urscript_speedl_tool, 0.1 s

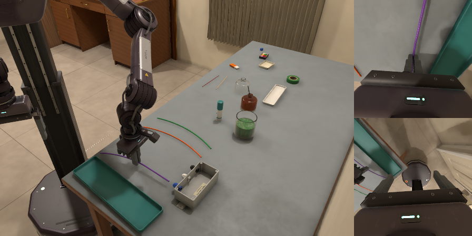R -435 500 564, 0 100 0, -96 0 -29, 110. L -157 719 686, 0 100 1, -51 1 -86, 3. Camera 751, -1 61 79, 100 2 0

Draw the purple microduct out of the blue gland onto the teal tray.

speedl(in_tool([0.000, 0.000, 0.000, 0.00, 0.00, 0.00]), a=5) # right
rq_move(0) # right
speedl(in_tool([0.006, 0.052, -0.120, 0.00, 0.00, 0.13]), a=5) # left
rq_move(255) # left
